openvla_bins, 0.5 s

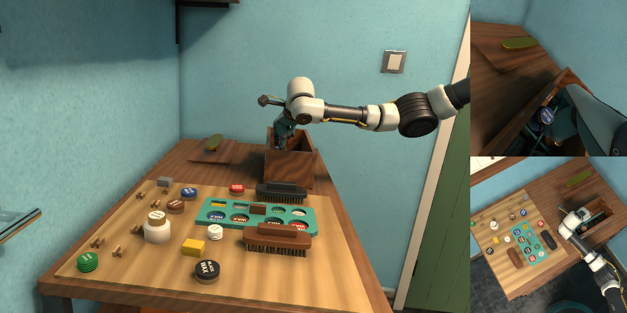R 145 -27 1048, -4 94 32, -14 -33 93, 18, tips 15 24 124, 15 69 125, 6 45 63, -10 43 56, -22 42 50. Base. Camera 395, 5 -95 -32

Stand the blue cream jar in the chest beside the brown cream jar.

127 147 135 128 128 128 8 128 128 128 128 128 128 128 128 128 128 128 128 128 128 128 128 128 128
